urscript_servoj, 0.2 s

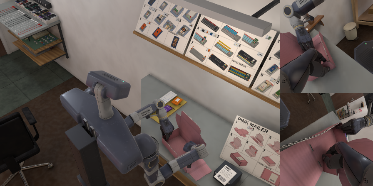R joints -7 16 19 80 34 -86 -119, 498 -152 21, 44 -1 -90, -13 99 -7, 0, tips 27 54 118, 18 60 125, 5 50 121, -12 55 122, -26 56 109. L joints -4 27 -5 71 40 -98 -82, 445 47 43, -6 1 -100, 13 99 0, 0, tips 15 -40 124, 16 -63 124, 6 -45 62, -10 -43 56, -22 -42 51. Torso joints 696. Base. Camera -369 -809 1545, 44 59 -68, 78 -63 -5
servoj([-0.1204, 0.2859, 0.3395, 1.3959, 0.5961, -1.5013, -2.0772]) # right
rq_move(255) # right
set_thumb([0.027, 0.054, 0.118]) # right
set_index([0.018, 0.060, 0.125]) # right
set_middle([0.005, 0.050, 0.121]) # right
set_ring([-0.012, 0.055, 0.122]) # right
set_little([-0.026, 0.056, 0.109]) # right
servoj([-0.0697, 0.4646, -0.0943, 1.2382, 0.6996, -1.7071, -1.4333]) # left
rq_move(255) # left
set_thumb([0.015, -0.040, 0.124]) # left
set_index([0.016, -0.063, 0.124]) # left
set_middle([0.006, -0.045, 0.062]) # left
set_ring([-0.010, -0.043, 0.056]) # left
set_little([-0.022, -0.042, 0.051]) # left
set_torso([0.696])
set_base([0.000, 0.000, 0.0000])

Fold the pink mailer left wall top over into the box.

servoj([-0.1200, 0.2899, 0.3380, 1.3534, 0.5897, -1.4821, -2.0942]) # right
set_thumb([0.022, 0.077, 0.101]) # right
set_index([0.019, 0.035, 0.114]) # right
set_middle([0.005, 0.049, 0.120]) # right
servoj([-0.0714, 0.4597, -0.0981, 1.1751, 0.6938, -1.6644, -1.4681]) # left
set_thumb([0.018, -0.064, 0.113]) # left
set_index([0.019, -0.044, 0.117]) # left
set_ring([-0.010, -0.043, 0.057]) # left
set_little([-0.021, -0.042, 0.051]) # left
set_torso([0.694])
set_base([0.000, 0.000, -0.0002])
